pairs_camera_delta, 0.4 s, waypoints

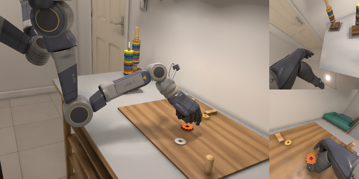R 210 117 955, 16 76 62, 82 25 -52, 39, tips 15 10 125, 15 84 126, 6 44 74, -10 40 66, -21 39 59. L -423 -244 1268, -5 93 37, -40 32 -86, 96, tips 15 12 123, 21 -106 124, 4 -106 125, -13 -107 122, -28 -104 102. Base. Camera 501, 5 -93 -37

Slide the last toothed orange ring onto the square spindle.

R: position x=-1 y=+9 z=+3 rotation rx=+0.0 ry=+0.2 rz=+0.1 grip=+1 thumb thumb_x=-1 thumb_y=+0 thumb_z=+0 index index_x=+0 index_y=+0 index_z=+0 middle middle_x=+0 middle_y=+0 middle_z=-1 ring ring_x=+0 ring_y=+0 ring_z=+0 little little_x=+0 little_y=+0 little_z=+0 | L: position x=+0 y=+0 z=+0 rotation rx=+0.0 ry=+0.0 rz=-0.1 | base forward=+0 left=+0 turn_left=+0.0
